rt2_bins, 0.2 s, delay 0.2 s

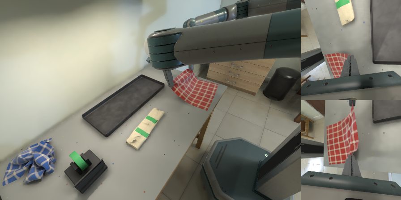R 585 -87 873, -31 29 -90, 92 -15 -37, 2. L 595 149 874, -31 -6 -95, 95 -2 -31, 2. Base. Camera 252 743 1378, 48 -56 -67, -79 -62 -5

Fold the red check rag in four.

0 126 127 128 130 123 132 255 125 128 129 128 126 130 255 128 128 128
